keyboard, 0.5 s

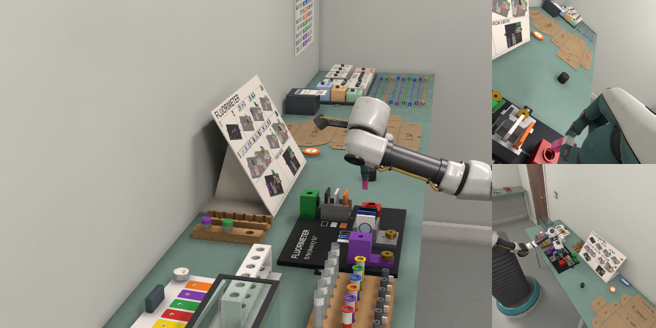R 262 540 1444, 5 98 21, 27 -22 94, 2, tips 16 32 125, 16 54 126, 7 45 63, -10 42 56, -22 42 51. Base. Camera 670, -1 34 94, 100 3 0

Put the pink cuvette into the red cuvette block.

> a4 f3 w2 x2 B -9 5 -1.8
